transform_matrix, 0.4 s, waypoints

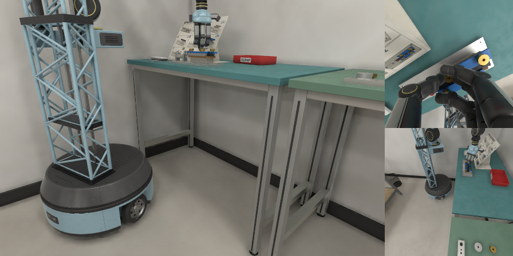R 411 -451 948, 0 0 -100, -80 -60 0, 17, tips 0 -22 175, 30 -9 161, 0 19 178, -30 -17 149. Base. Camera -734 -1065 951, 81 47 -35, 50 -86 1
matrix: 0.599 -0.801 -0.003 0.411 -0.801 -0.599 -0.002 -0.451 0.000 0.004 -1.000 0.948; gripper: 0.017; thumb: 0.000 -0.022 0.175; index: 0.030 -0.009 0.161; middle: 0.000 0.019 0.178; ring: -0.030 -0.017 0.149
base: 0.000 0.000 0.000

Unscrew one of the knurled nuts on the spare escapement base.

matrix: 0.992 -0.128 0.005 0.411 -0.128 -0.992 0.000 -0.450 0.005 0.000 -1.000 0.948; gripper: 0.003; thumb: 0.000 -0.019 0.176; middle: 0.000 0.013 0.178
